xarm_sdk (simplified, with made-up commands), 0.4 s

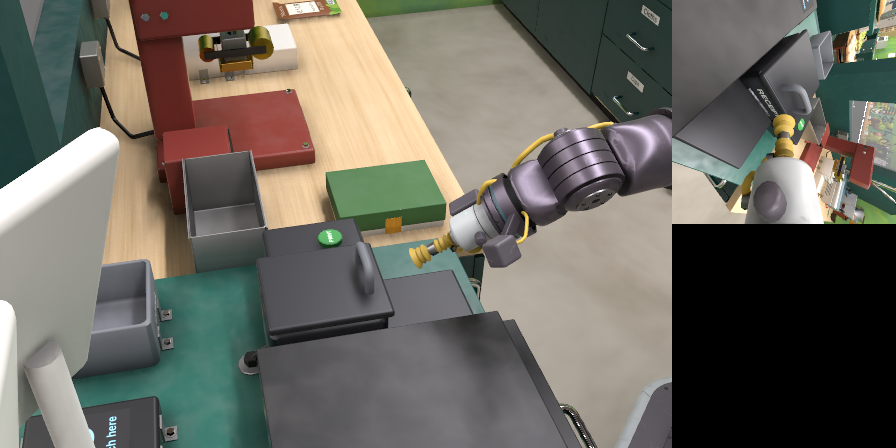R 527 -432 143, 44 -68 -58, 28 -51 81, 40. Camera 1104 -129 696, -65 -45 -61, -56 83 -3
arm.set_servo_cartesian([527.0, -431.6, 143.2, 125.7, -1.8, 31.4])
arm.set_gripper_position(850)

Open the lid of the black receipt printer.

arm.set_servo_cartesian([519.4, -436.0, 89.6, 120.4, -0.1, 29.9])
